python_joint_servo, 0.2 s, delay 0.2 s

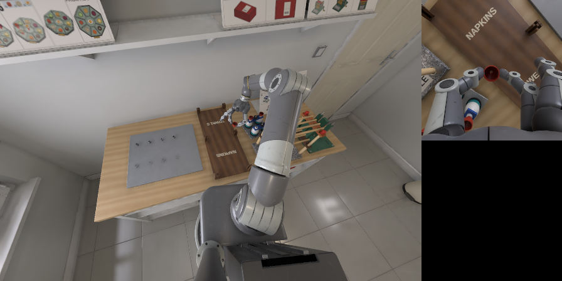R joints 25 58 22 74 -32 83 -81, 634 -72 157, -29 24 -93, 62 78 1, 28, tips 0 -27 176, 30 94 176, 0 24 178, -30 96 176. Torso joints 907. Base. Head -5 57. Camera 10 151 923, 54 -4 -84, -8 -100 0
arm.servo_j([0.441, 1.014, 0.385, 1.295, -0.557, 1.443, -1.420])
arm.gripper.move(0.028)
arm.move_thumb(0.000, -0.027, 0.176)
arm.move_index(0.030, 0.094, 0.176)
arm.move_middle(0.000, 0.024, 0.178)
arm.move_ring(-0.030, 0.096, 0.176)
torso.move(0.907)
base.move(0.000, 0.000, 0.000)
head.move(-0.081, 0.997)

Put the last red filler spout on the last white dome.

arm.servo_j([0.496, 1.090, 0.335, 1.100, -0.709, 1.633, -1.778])
arm.gripper.move(0.013)
arm.move_thumb(0.000, -0.018, 0.173)
arm.move_middle(0.000, 0.009, 0.173)
arm.move_ring(-0.030, 0.095, 0.176)
head.move(-0.080, 0.997)
